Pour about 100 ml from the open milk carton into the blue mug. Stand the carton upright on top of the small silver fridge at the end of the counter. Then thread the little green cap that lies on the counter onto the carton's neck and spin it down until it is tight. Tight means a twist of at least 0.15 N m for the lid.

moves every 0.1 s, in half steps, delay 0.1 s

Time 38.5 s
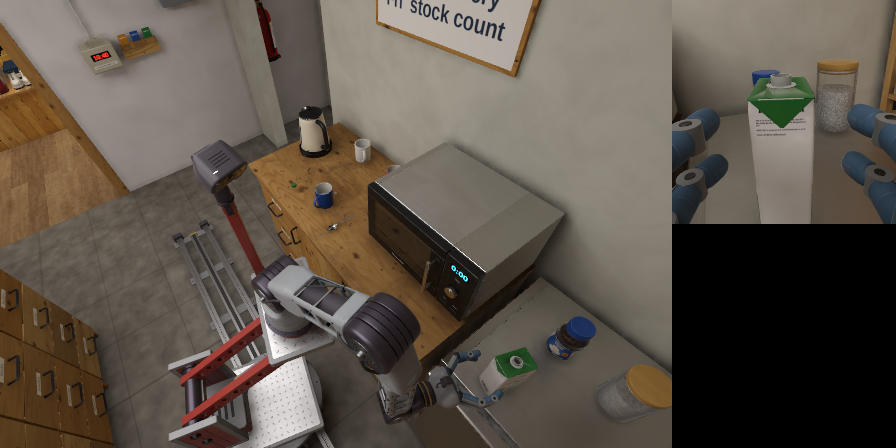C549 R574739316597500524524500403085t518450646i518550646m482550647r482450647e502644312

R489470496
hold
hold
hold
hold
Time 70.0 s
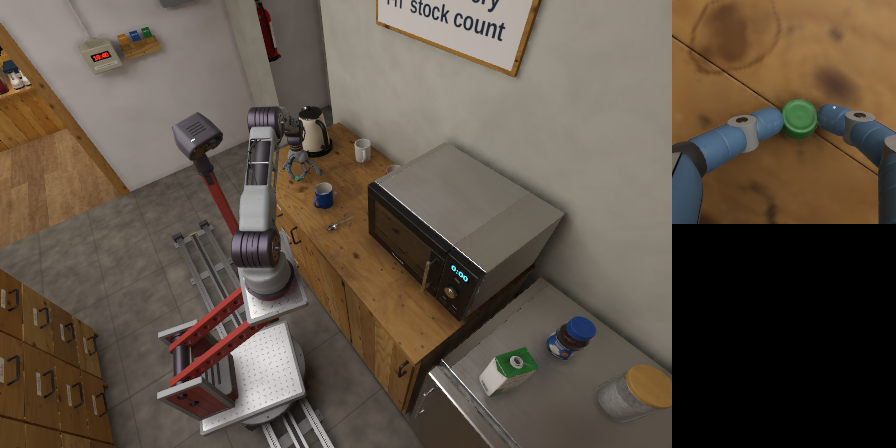C549 R431773569496599488406500534022t518493644i518530648m482602629r482399629e427656499

R501504502
R500500500
R499500498
hold
hold
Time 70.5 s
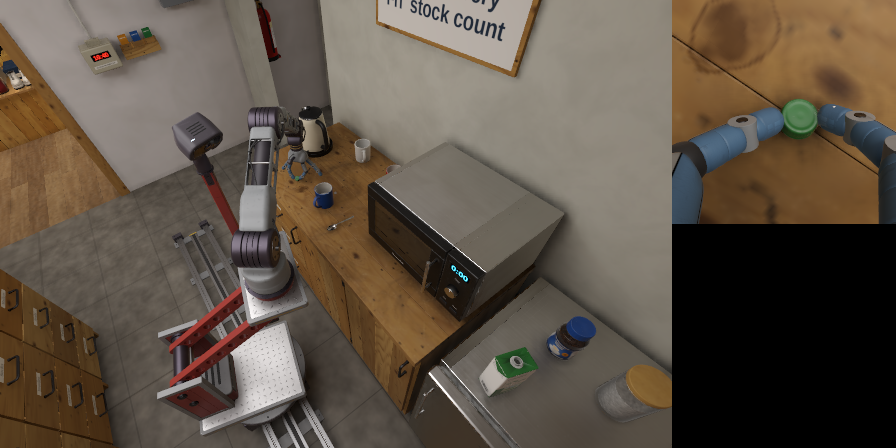C549 R431773569496599488406500534022t518493643i518530648m482602629r482399629e427656500

hold
hold
Rt500499501r500501500
Rt500495502i500493499m500499501r500502501
Rt500479507i500507502m500492507r500508506
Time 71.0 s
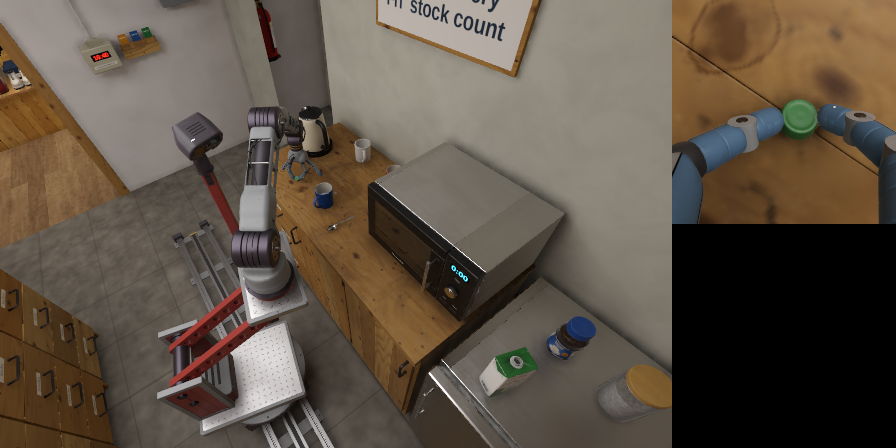C549 R431773569496599488406500534023t518491644i518530648m482602629r482401631e427656500

R500502500t500460507i500528503m500481513r500516511
Rt500448502i500542500m500475516r500522514
Rt500454496i500538496m500478512r500520512
Rt500472494i500523495m500487507
hold
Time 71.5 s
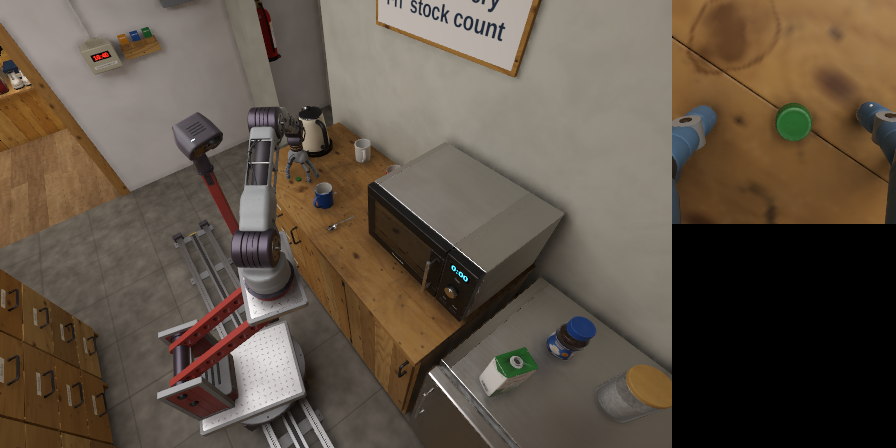C549 R431773569496599488406500534119t518433649i518568648m482578645r482422645e427656500

Rt500496499
Rt500499500i500500499
R500500500502500499500t500507500i500496500m500496500r500504500
Rt500511500i500492500m500492500r500507500
R498500501504500499500t500512500i500490500m500490500r500510500
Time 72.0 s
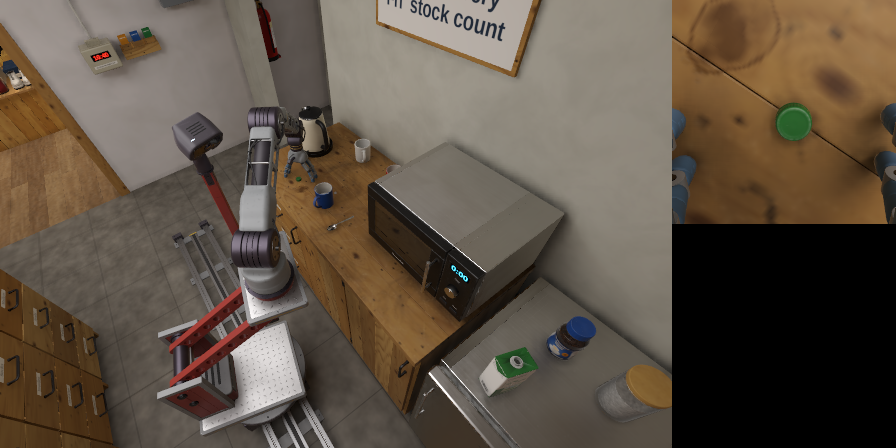C549 R431773569497599489406501534125t518430647i518571646m482572647r482428647e426656499

R497500502506500498500t500509500i500489500m500489500r500510500
R497500502506500498500t500507500i500490500m500489500r500511500
R497500502506500498500t500505500i500489500m500489500r500511500
R497500502508500497500t500504500i500489500m500489500r500511500
R495500504509500498500t500505500i500488500m500489500r500511500
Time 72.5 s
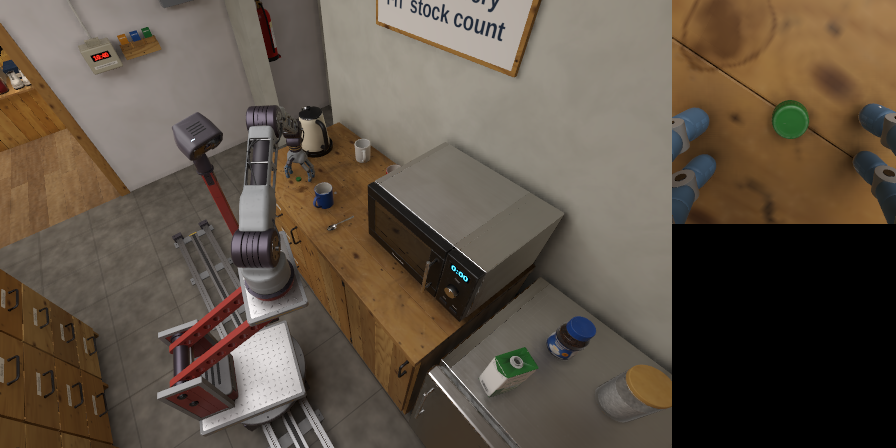C549 R430773569498600494406500534096t518443647i518555647m482555647r482444647e425654498

R497500502509500498500t500506500i500488500m500489500r500511500
R498500504506500498500t500507500i500488500m500489500r500511500
R497500502506500498500t500508500i500488500m500489500r500511500
Rt500508500i500488500m500488500r500512500
R500500500t500509500i500488500m500488500r500512500
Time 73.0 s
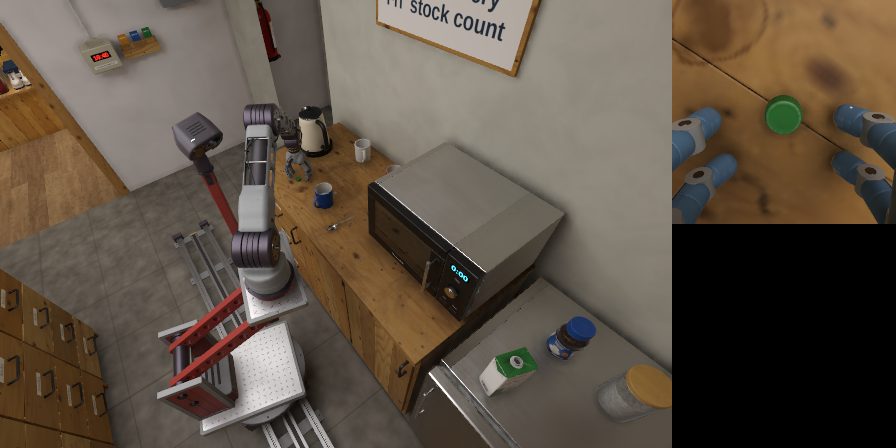C549 R430773570500600500406500534069t518453647i518538647m482540647r482460647e424652497

Rt500509500i500495500m500489500r500511500
R500502500t500509500i500495500m500495500r500505500
Rt500510500i500497500m500496500r500504500
R500502500t500510500
Rt500504499i500492498m500491498r500509498
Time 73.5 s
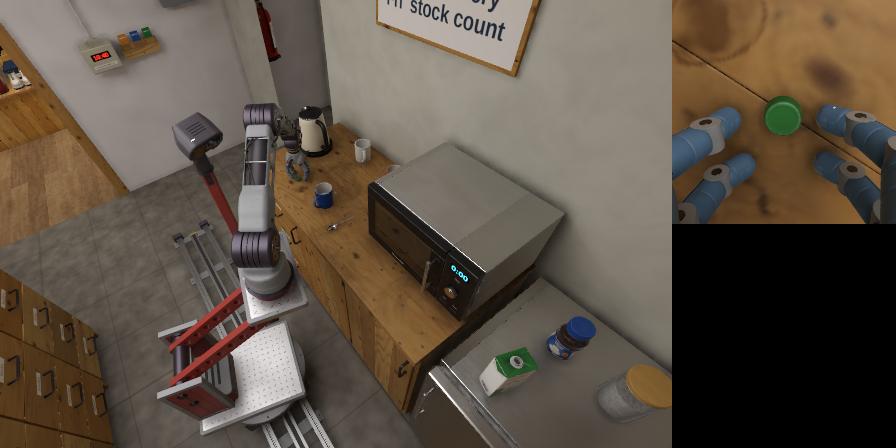C549 R430774570500600500406500534046t518467647i518528647m482528647r482471647e424652497

Rt500513496i500479493m500479493r500522493
R500502500t500502500i500501500m500501500r500499500
Ri500506502r500494502
Ri500512504m500512503r500488503
hold
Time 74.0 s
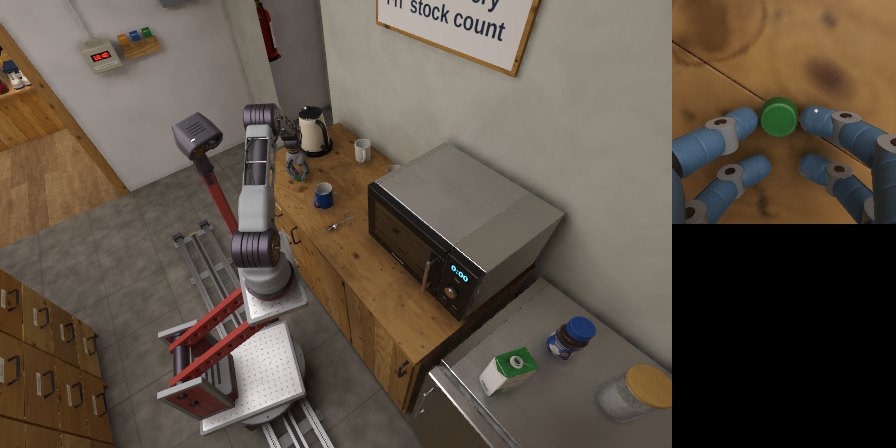C549 R430774570500600500406500534035t518474646i518524646m482524646r482476646e425652497

R500502500i500502500
hold
hold
R500502500
Ri500499500
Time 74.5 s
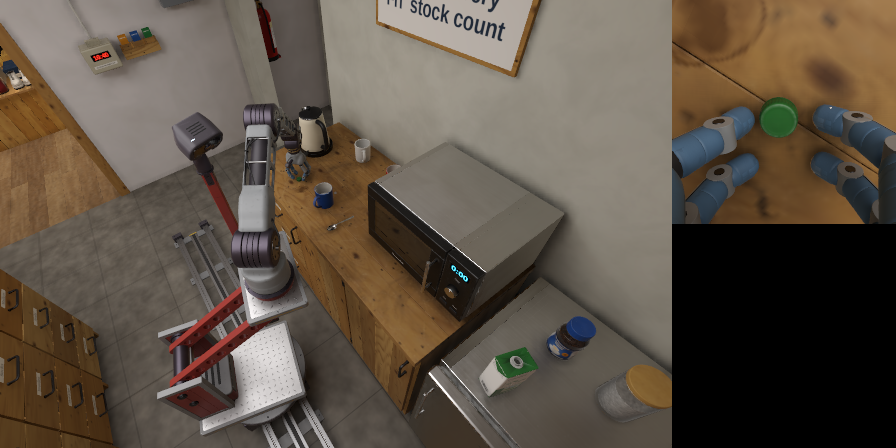C549 R430774570500600500406500534039t518473647i518527647m482527646r482473646e425652497

hold
hold
Rm500500501
hold
hold
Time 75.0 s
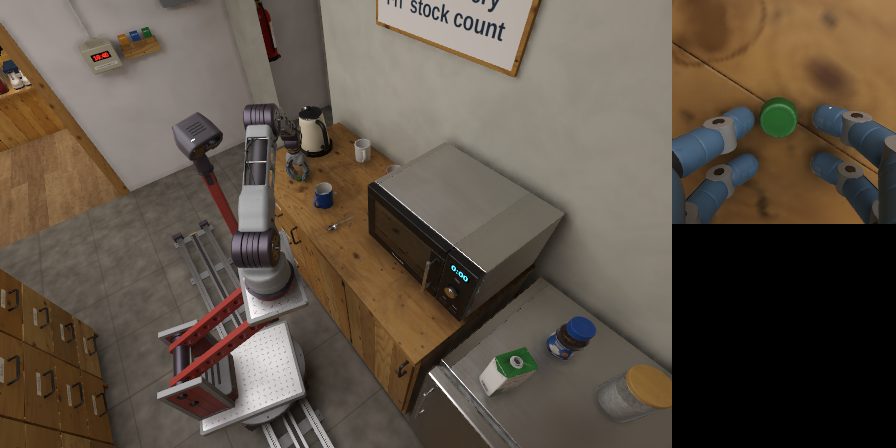C549 R429774570500600500406500534038t518473647i518527646m482527646r482473646e425652497

R504502499t500502500i500498500m500498500r500502500
R507502499t500506500i500495500m500495500r500505500
Rt500509500i500492500m500491500r500509500
Rt500505500i500490500m500489500r500510500
Rt500505500i500495500m500495500r500505500
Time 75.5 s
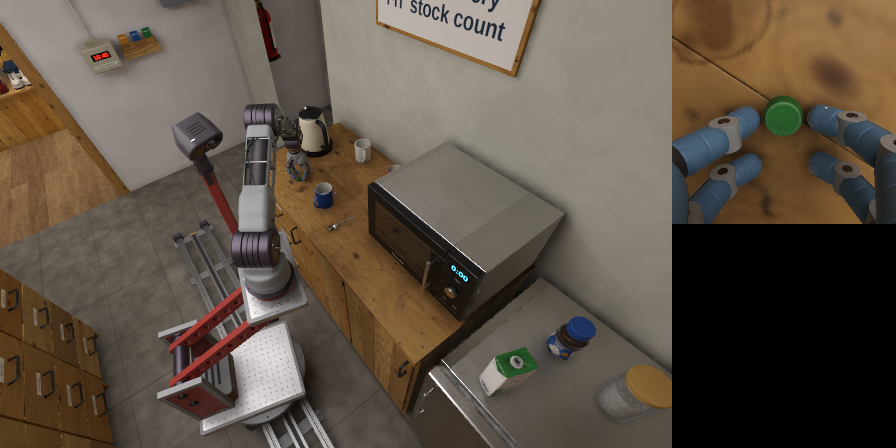C549 R430774570500600500406500534026t518480647i518521647m482522647r482479646e425652497

Rt500501500i500501500m500495500r500505500
Rt500505498i500495498m500496498r500504498
Rt500510496i500487495m500489495r500511495
Rt500514494i500478491m500483492r500516492
Rt500514495m500485494r500514494
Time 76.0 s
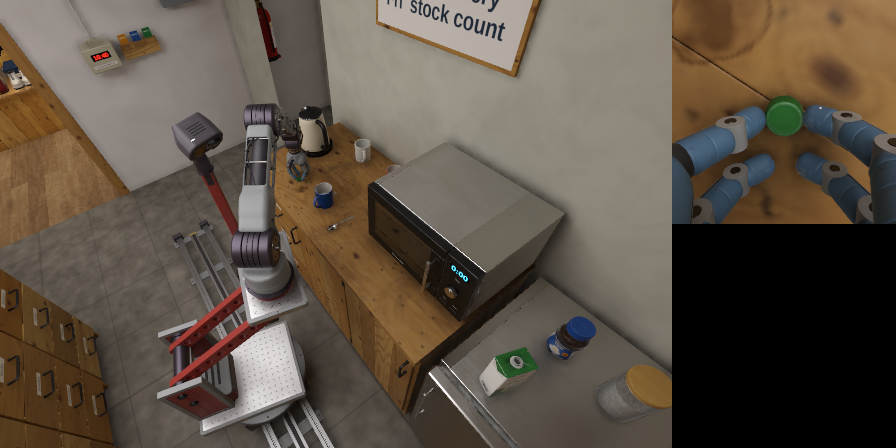C549 R430774570500600500406500534023t518482646i518520646m482512644r482489644e425652497

Ri500478492
Ri500479492
R500498500
R500488500
R502474499
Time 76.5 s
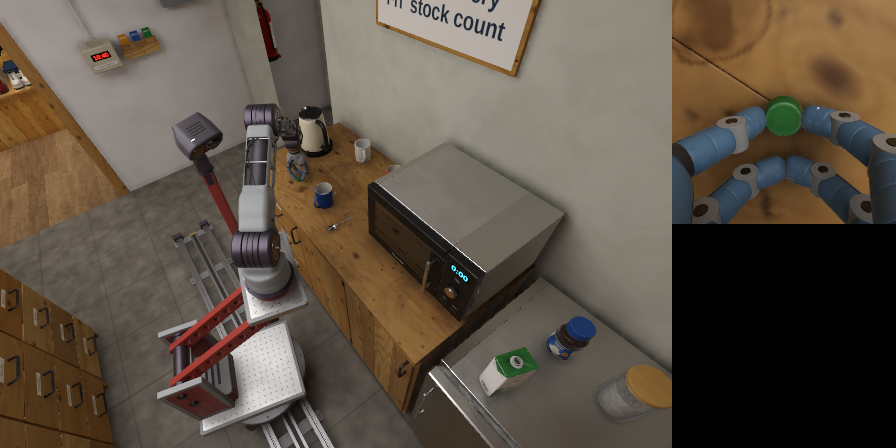C549 R430774570500600500406500534022t518481646i518519646m482506642r482494642e425652497

R507452489502502499500
R515432473
R524422450500502500500
R535424431498502501500
R542430418498504501500
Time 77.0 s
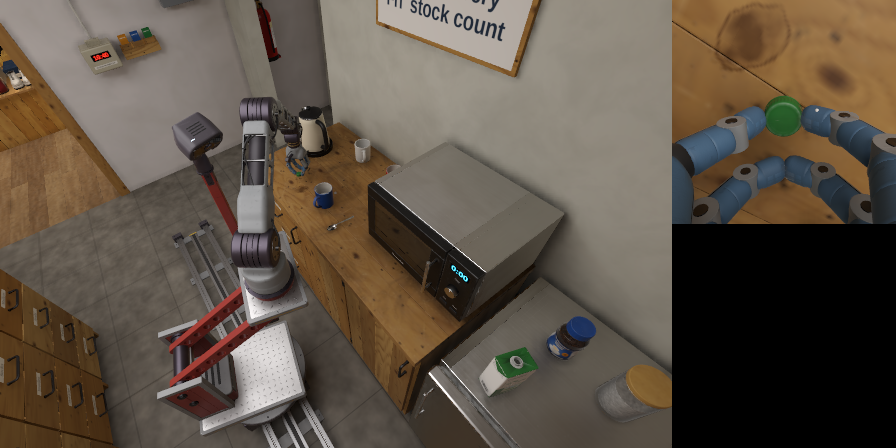C549 R434759563500600501406500535022t518481646i518519646m482506642r482494642e427637486

R543434412500504500500
R542442408500504500500
R540448405
R540456402497504500500
R539460398
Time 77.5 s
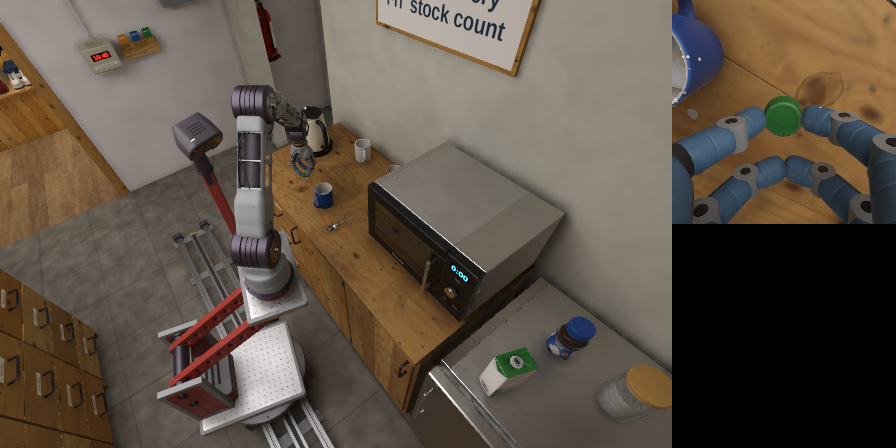C549 R445744539500600501408499538022t518481646i518519646m482506642r482494642e431619465

R539466395497504500500
R538470393
R536472395500502500500
R536472395500504500500
R538472393
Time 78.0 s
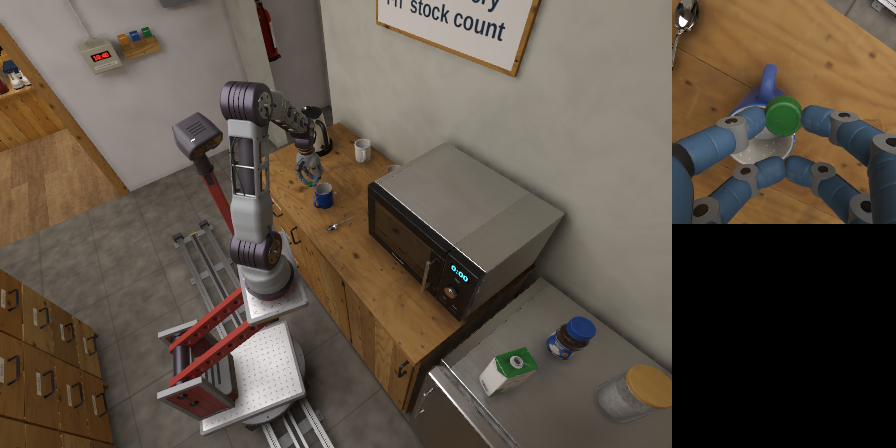C549 R455735512500600502409499541022t518481646i518519646m482506642r482494642e432608443

R541474394497504500500
R542474395
R543476397497502500500
R545478396500504500500
R545480396
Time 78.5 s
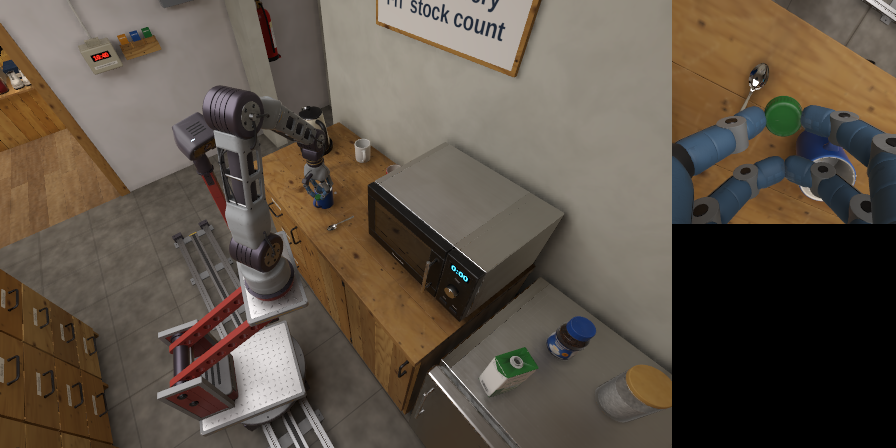C549 R466728484500600501410500543022t518481646i518519646m482506642r482494642e429602422

R548482396497504500500
R549482397
R552484398499504498500
R553486397
R556488400499502498500
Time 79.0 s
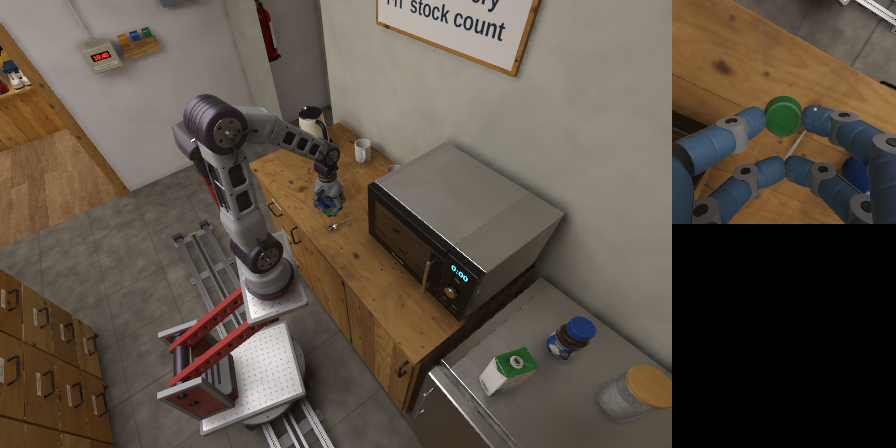C549 R478724457500600502412499547022t518481646i518519646m482506642r482494642e422601409

R556488400497502500500
R559490400497504500500
R560492399
R561494400497504500500
R564494401t500515494i500480493
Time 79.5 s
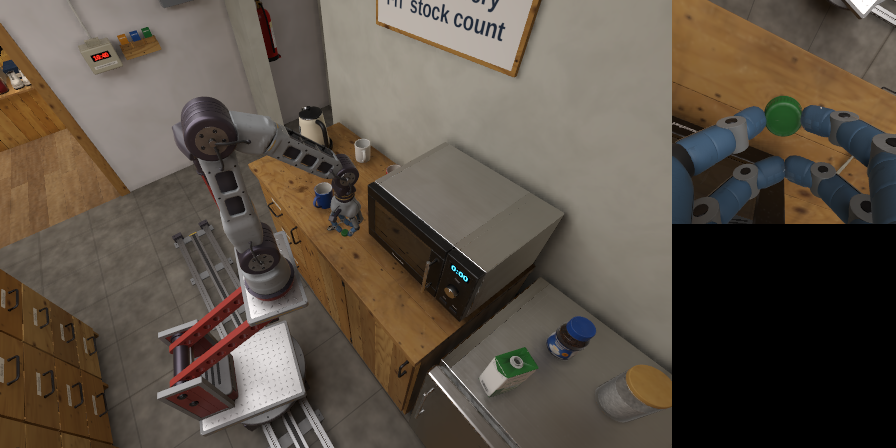C549 R493721430500600501413499549022t518481646i518519646m482506642r482494642e423601407

R565496402499504498500
R564498401
R564498401500504500500
R567496401
R567496401497502500500
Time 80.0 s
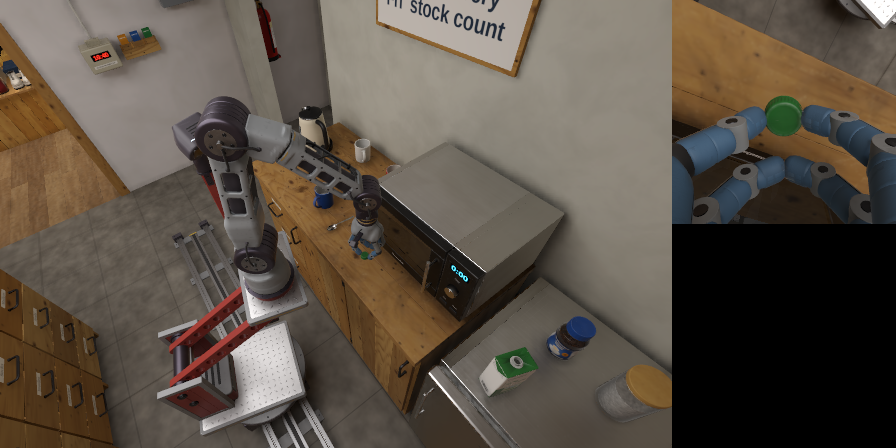C549 R509720404500600502414499552022t518482646i518519646m482506642r482494642e435602405

R565498402497502500500
R562498405497504500500
R557498411
R542498434
R528498458
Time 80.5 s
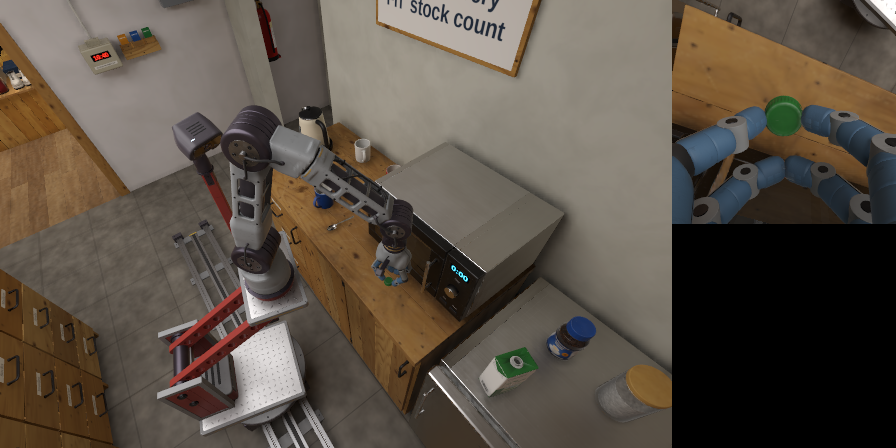C549 R525719380500600501416499554022t518482646i518519646m482506642r482494642e449605398

R514498479
hold
hold
hold
B501497500
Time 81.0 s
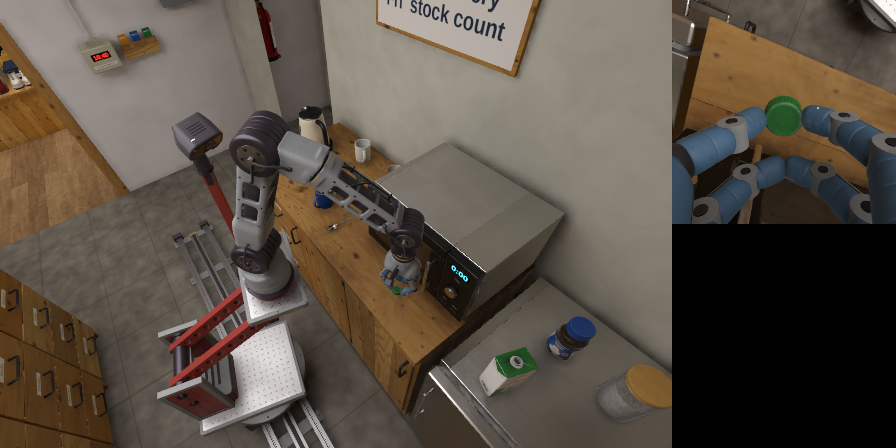C549 R527719376500600500416500554022t518482646i518519646m482506642r482494642e451606397

B503489500
B506477500
B510464500
B513453500
B515445499
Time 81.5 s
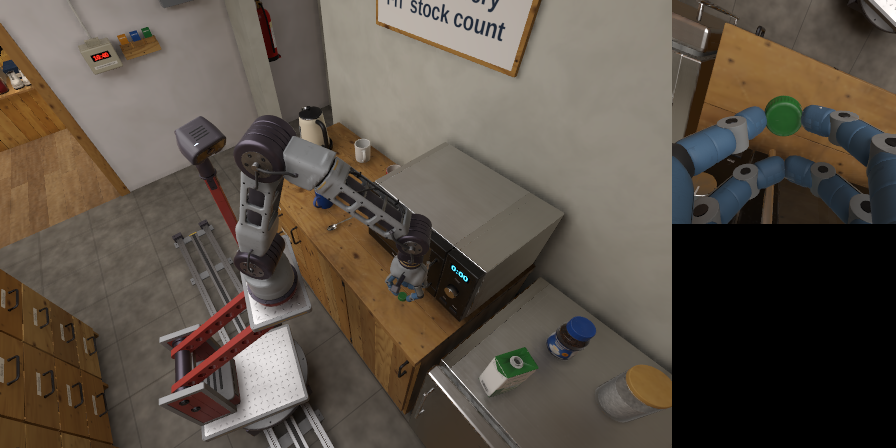C549 R533719367500600500416500554022t518482646i518519646m482506642r482494642e459606386

B516439499
B517436500
B517435500
B517438500
B516443499
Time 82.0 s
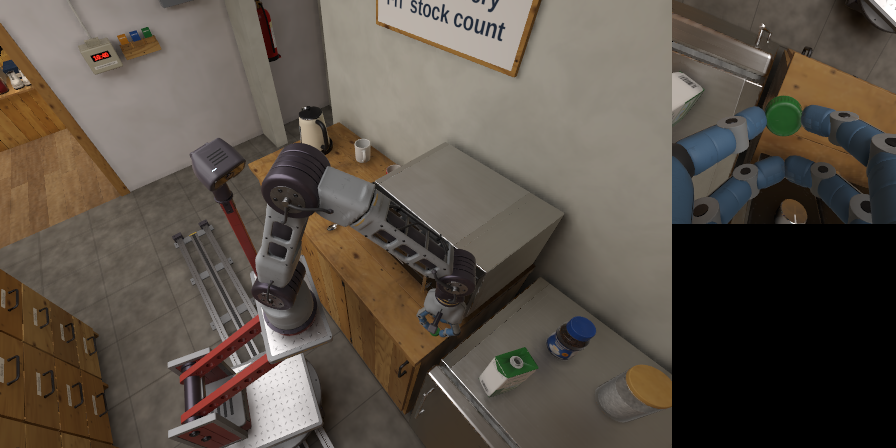C549 R552719338500600500416500554022t518482646i518519646m482506642r482494642e478606358

B513450500
B511459500
B508470500
B504483500
hold
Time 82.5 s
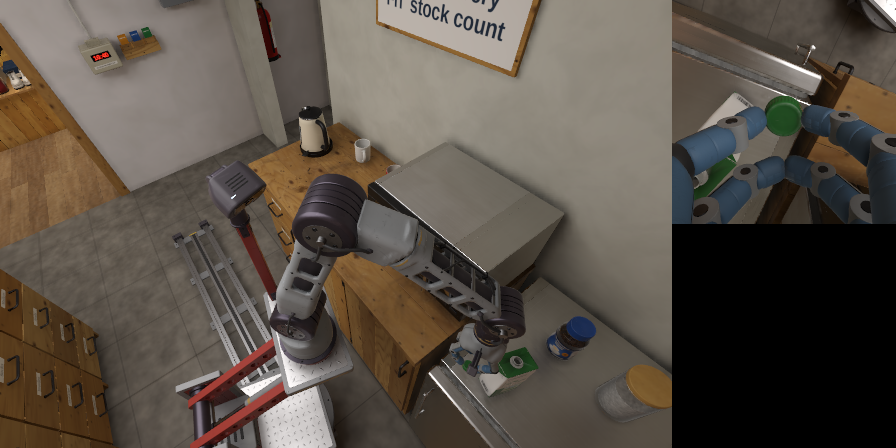C549 R565719319500600500416500554022t518482646i518519646m482506642r482494642e489606341

hold
hold
hold
hold
R521502507500498500500
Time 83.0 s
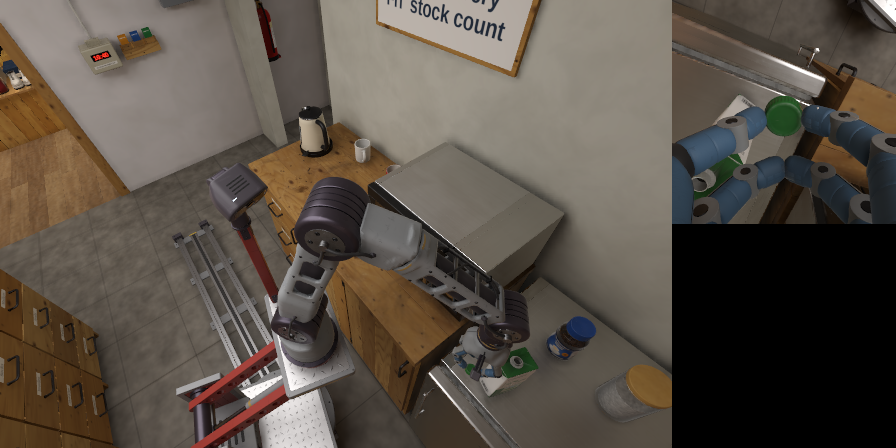C549 R565719319500600500416500554022t518482646i518519646m482506642r482494642e489606341

R541504513
R569508522500496500500
R585506527500494500500
R596508531500492500500
R595508530500492500500
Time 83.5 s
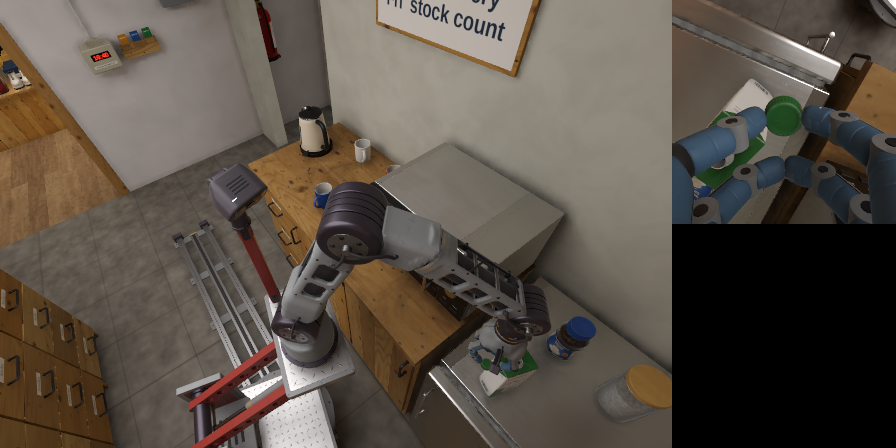C549 R581720324500600500414500551022t518482646i518519646m482506642r482494642e503612341

R586508529500492500500
R575508524502494499500
R552504517500496497500
R533504510
R515500506
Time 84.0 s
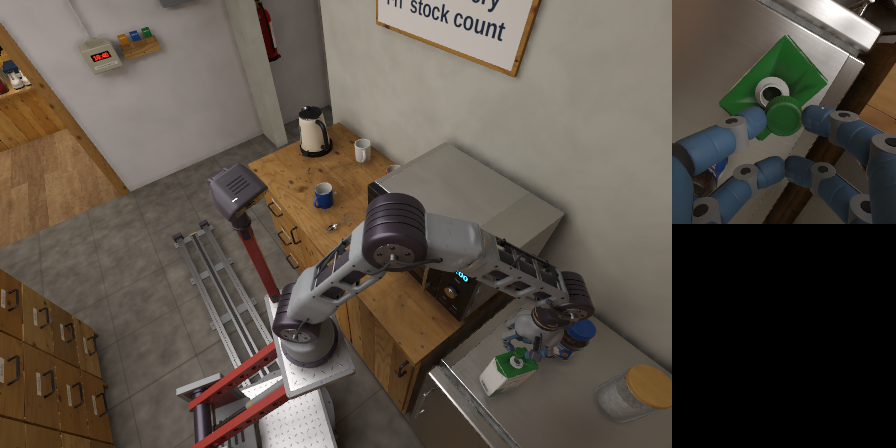C549 R599722330500600500411500546022t518482646i518519646m482506642r482494642e516619342

hold
hold
hold
R498512491
R496524485
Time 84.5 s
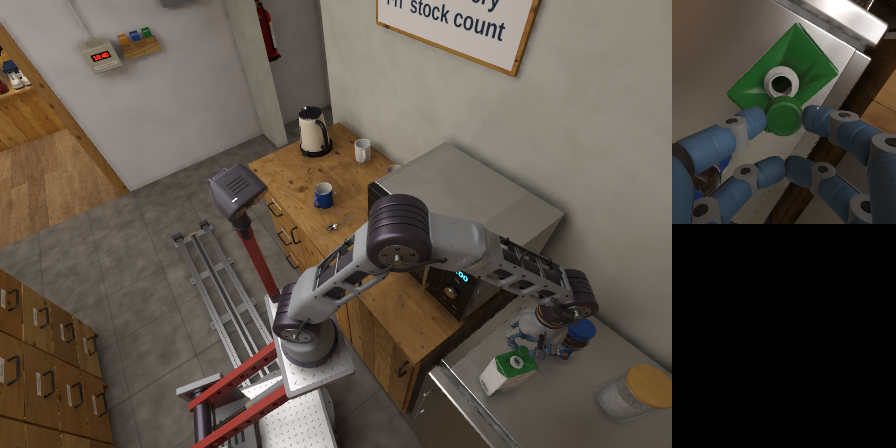C549 R600722331500600500411500546022t518482646i518519646m482506642r482494642e516619342

R496532485501500502500
R497532492
R499526496
R499516498
hold
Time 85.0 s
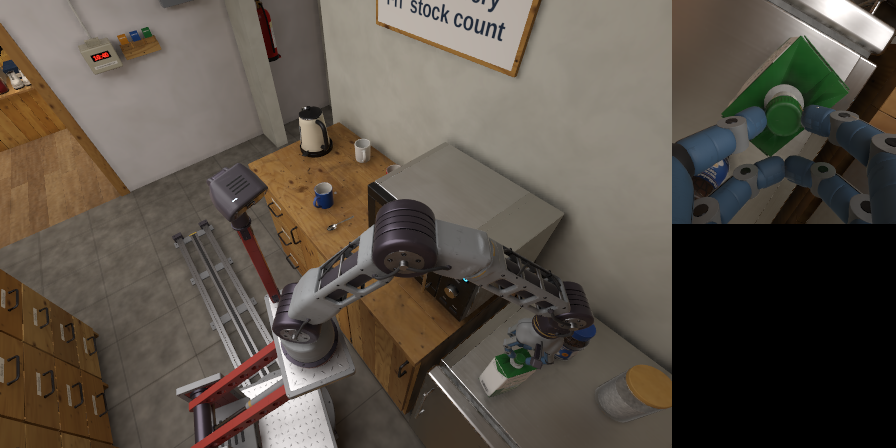C549 R600729328500600501411499546022t518482646i518519646m482506642r482494642e519621340

hold
R500500500
hold
hold
R500502500
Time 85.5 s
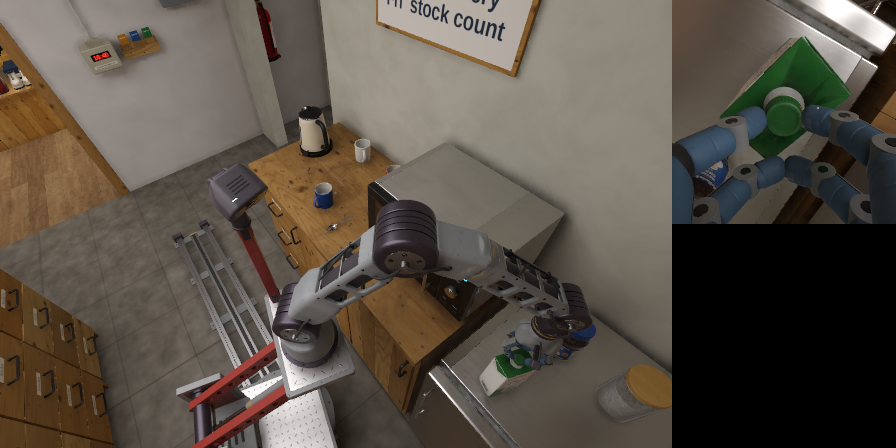C549 R600730328500600501411499546022t518482646i518519646m482506642r482494642e519621340

R501504502499498498500
R500506503
R498506501
R499506498
R500506500
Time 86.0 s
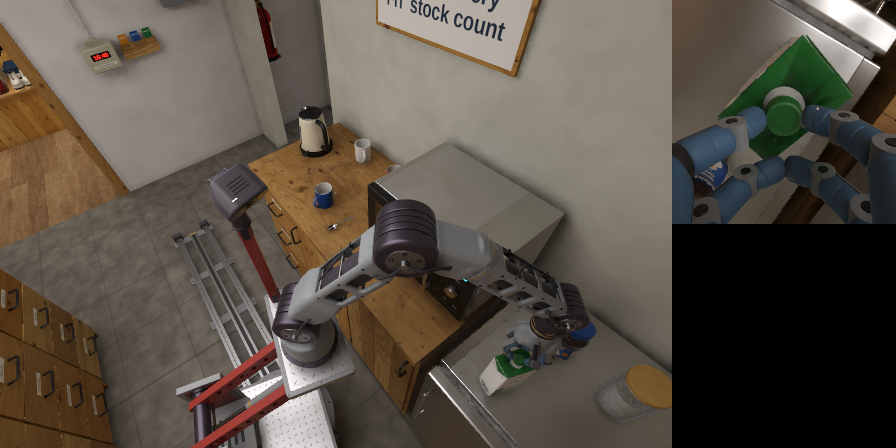C549 R600731328500600500411500545022t518482646i518519646m482506642r482494642e519621341

R500506500
R500506500
R500506500
R500506500
hold
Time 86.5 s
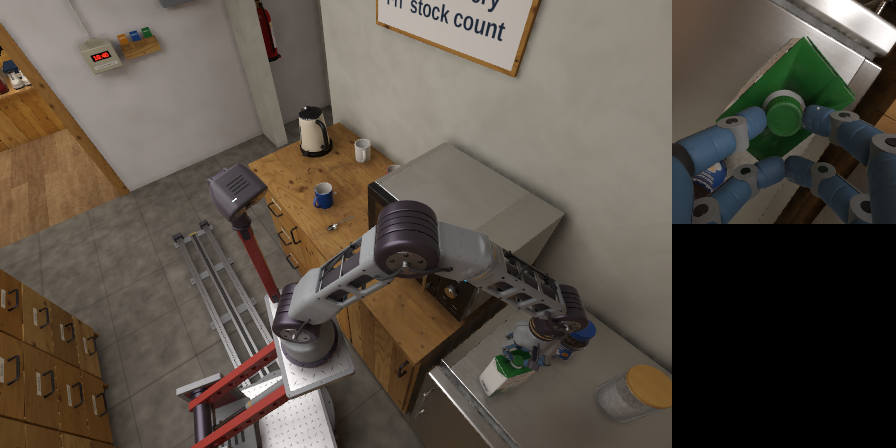C549 R600732328500600500411500545022t518482646i518519646m482506642r482494642e519622340

R500500500
hold
hold
hold
hold
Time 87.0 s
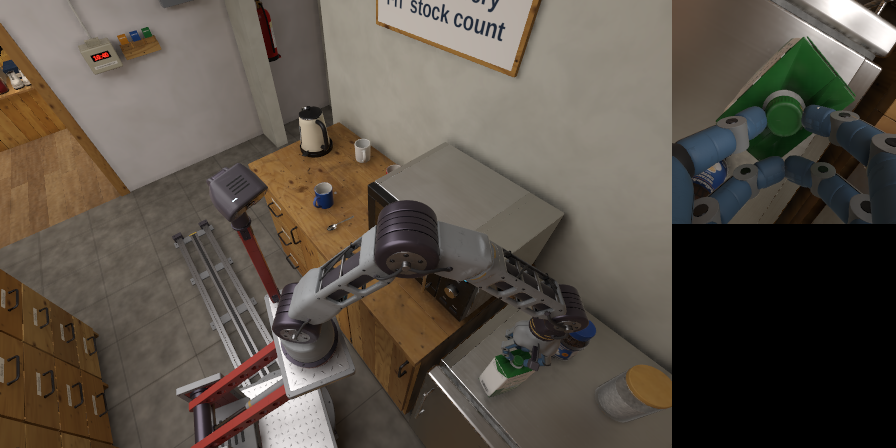C549 R600732328500600500411500545022t518482646i518519646m482506642r482494642e519622340

hold
R500504503t500521490i500468484m500484491r500517491
R500508503t500529485i500459476m500474483r500526484
R500512503i500458475r500526483
R500514500t500530484m500473482r500526483
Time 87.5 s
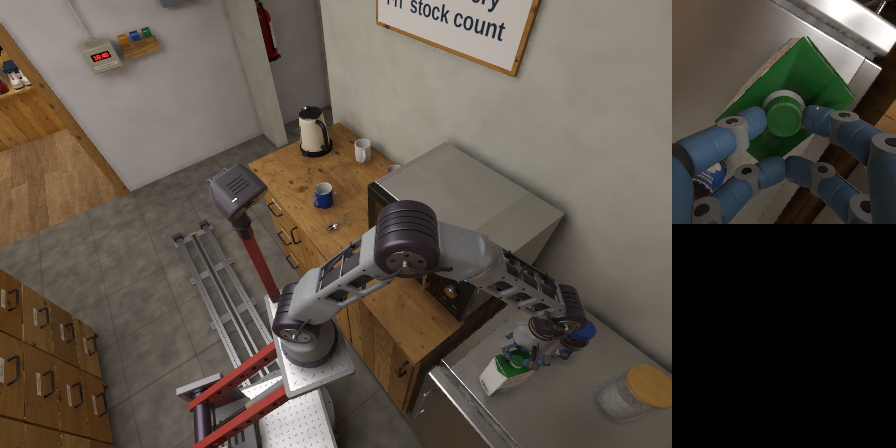C549 R600733328500600500411500545020t519483646i518518646m482505642r482495641e520622341

R500512500t500529485m500473483
R501514502
hold
R501514502
R501516502
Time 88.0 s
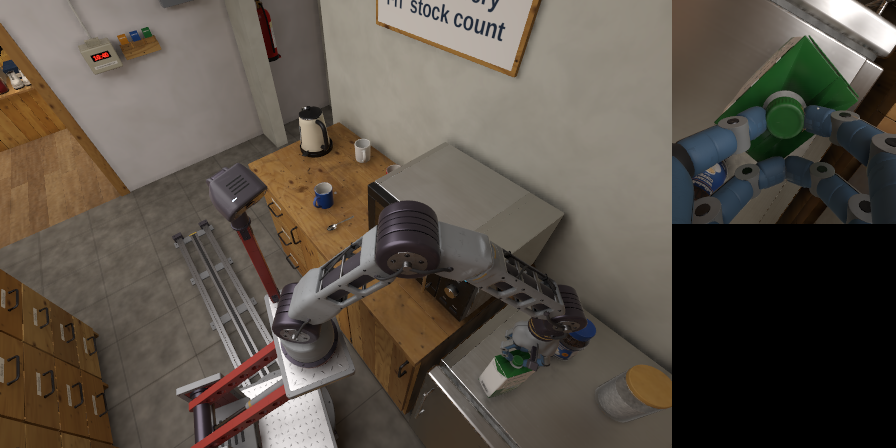C549 R600733328500600499411501545020t519483645i518519646m482505642r482495641e520622341

hold
R501516502501510502500
R503518500501524502500
R506516501502536499500
R507516499502540499500
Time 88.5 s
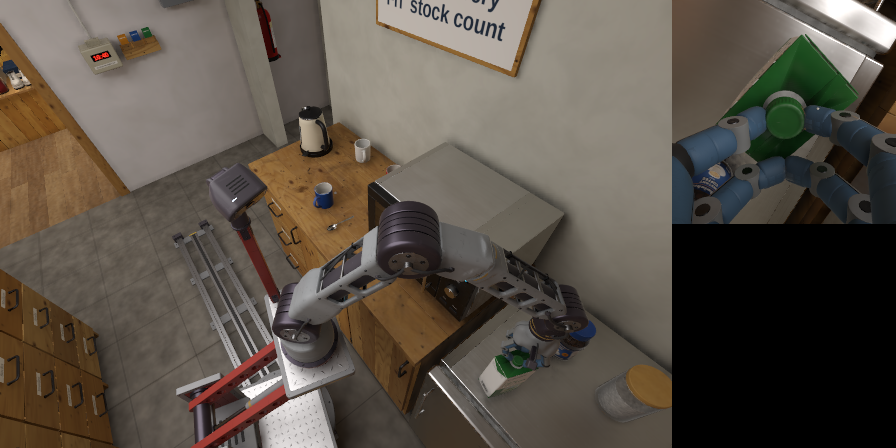C549 R600734328500600499416500554020t519483645i518519646m482505642r482495641e521622341

R506516498502542499500
R505518496503542500500
R505516496502542499500
R505516496502540499500
R505516496502540499500
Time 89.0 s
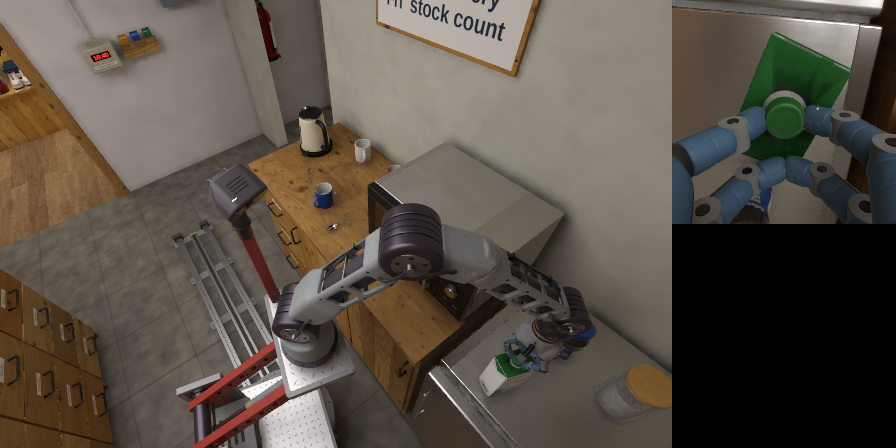C549 R602733327500600499441501581020t519483645i518519645m482505642r482495641e522623340

R503518495502542499500
R503518495502542499500
R502516496502542499500
R502516496500542500500
R501518494500542500500
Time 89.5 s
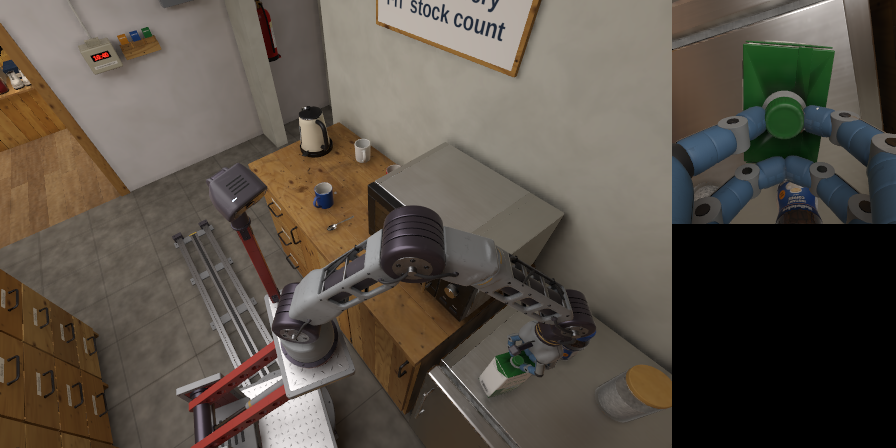C549 R602734325500600499474500597020t519483645i518518645m482505642r482495641e522624339

R501518494502540499500
R501516494502542499500
R501516494500542497500
R501518494499542498500
R501518494499542498500
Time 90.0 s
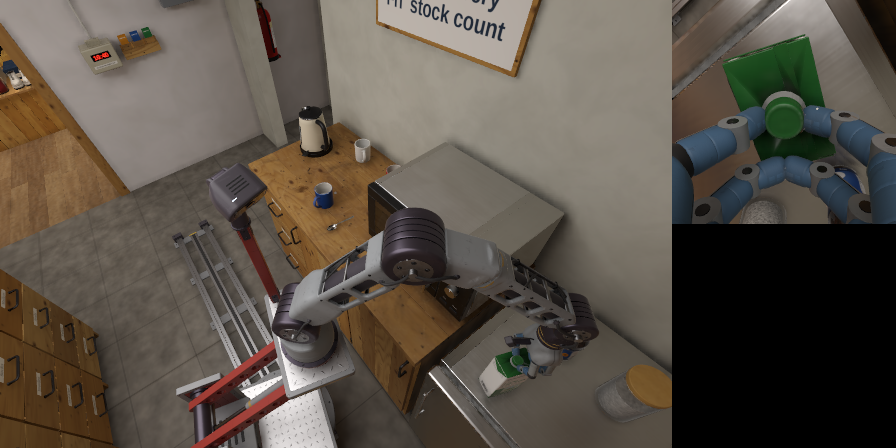C549 R602734323500600500510500600020t519483645i518518645m482505642r482495641e522624338

R501516494500542500500
R499516496500542497500
R499518496500542497500
R496518495499542498500
R496516495499542498500
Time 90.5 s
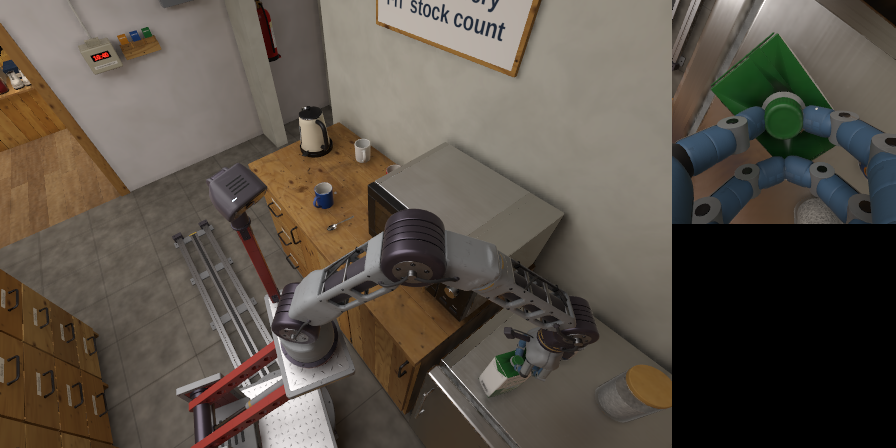C549 R602734322499600500545500589020t519483645i518518645m482505642r482495641e522624337

R496516495499542498500
R496518495499542498500
R498518497499540498500
R496516498499540498500
R495516497499542498500
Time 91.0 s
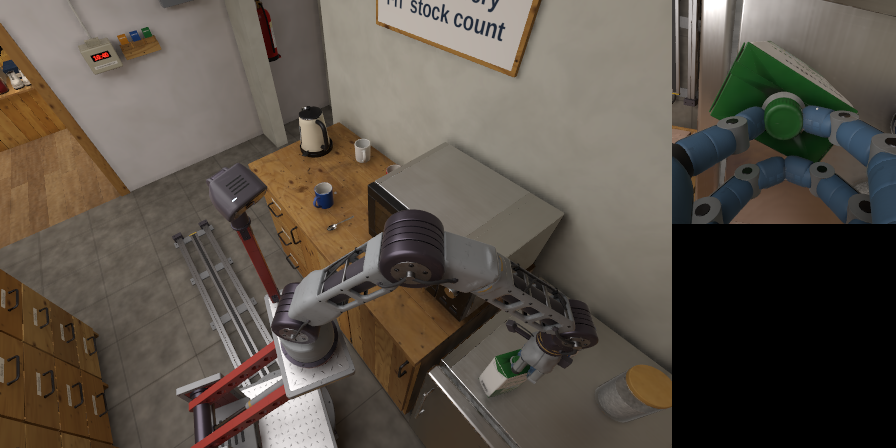C549 R601734320500600500573500568020t519483645i518518645m482505642r482495641e521624337

R495518497499542498500
R493518498500542500500
R494516499498542501500
R494516499497542500500
R494516499497542500500
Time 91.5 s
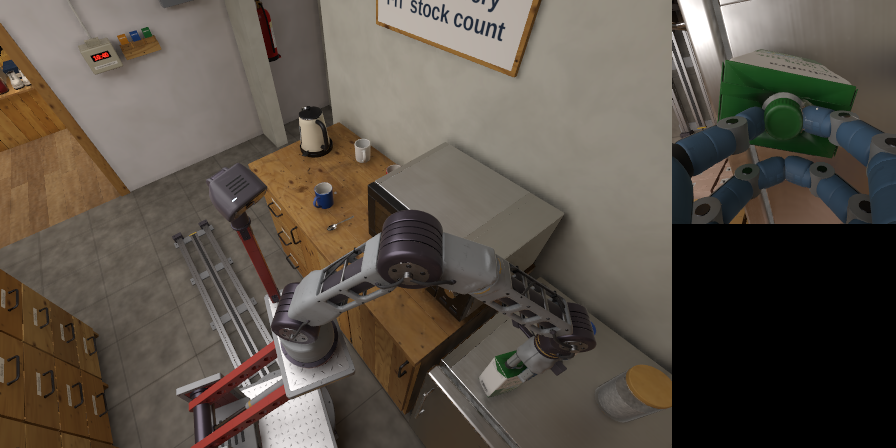C549 R599734319499600501594500534020t519483645i518518645m482505642r482495641e521623336

R493516498499542498500
R494516499497542500500
R493516501497542500500
R494516502497542500500
R493516501497542500500
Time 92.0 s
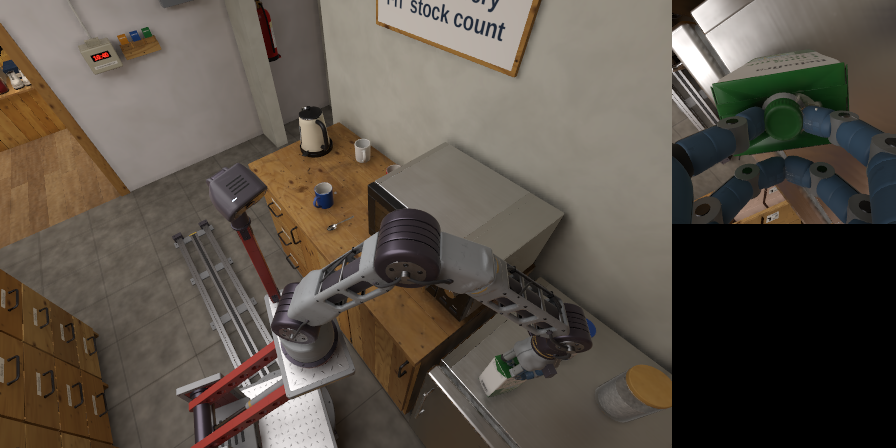C549 R597734319500600501600500502020t518483645i518518645m482505642r482495641e519622336

R494516502498542501500
R494518502498542501500
R494518502498542501500
R492516503497542500500
R492516503496542501500
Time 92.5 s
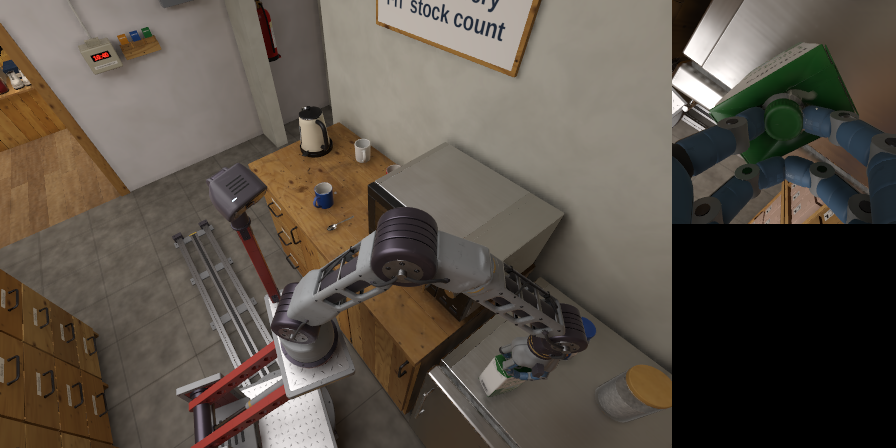C549 R596734319500600501594500466020t518483645i518518645m482505642r482495641e518621336

R492516503497542502500
R494516505498542501500
R494518505498542501500
R494516505497542502500
R494516505497542502500
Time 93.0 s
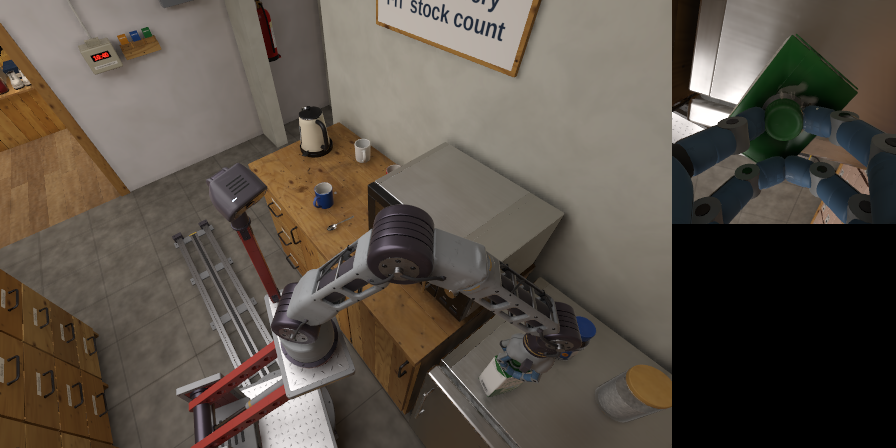C549 R594734320501600501575500434020t518483645i518518645m482505642r482495641e517620337

R495518507497542502500
R495518507500540503500
R495516507500540503500
R495516507498542504500
R496516508498542504500
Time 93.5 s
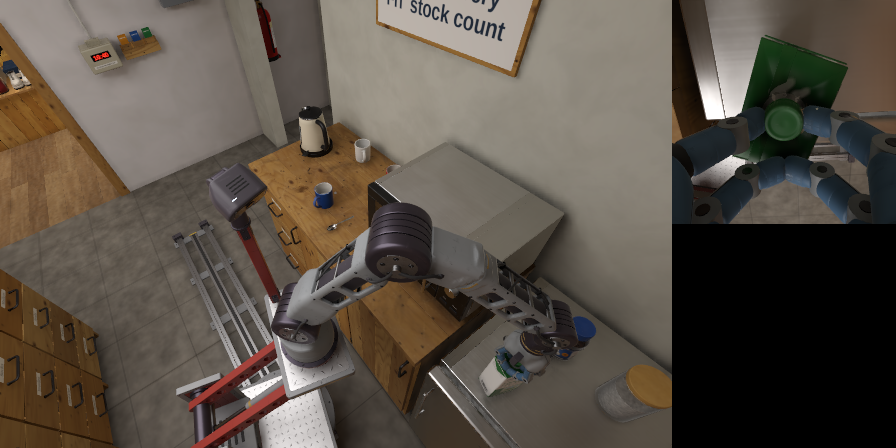C549 R593734322501600501547500412020t518483645i518518645m482505642r482495641e516619338

R496518508500542503500
R496518508498542501500
R496516508498540504500
R497516510498540504500
R499516508500542503500
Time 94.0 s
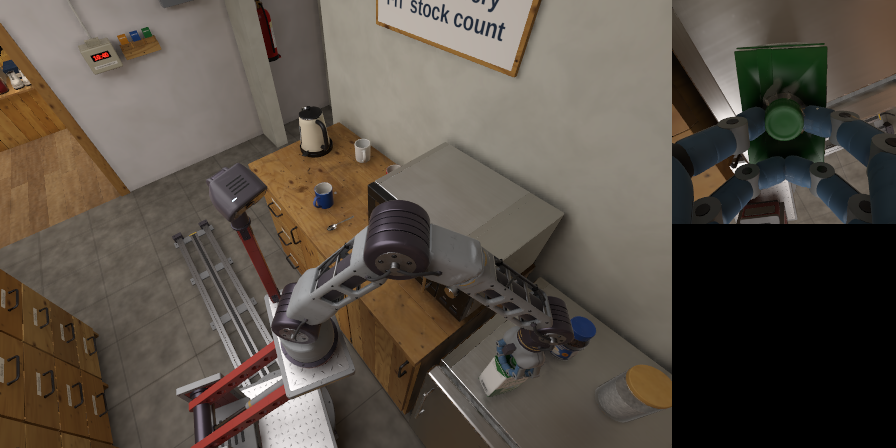C549 R593734324501600500509500400020t518483645i518518645m482505642r482495641e515619339

R499516508500542503500
R499516508500542503500
R499518508500540503500
R499516508501540504500
R502516509501542504500
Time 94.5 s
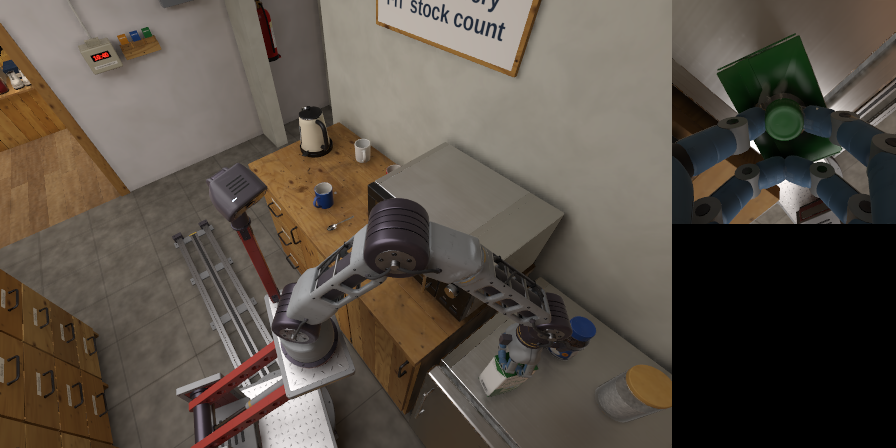C549 R593734325502600500476500403020t518483645i518518645m482505642r482495641e515619339

R502518509500542503500
R502518509500542503500
R501518507501536504500
R501516504501526504500
R500516503501518504500
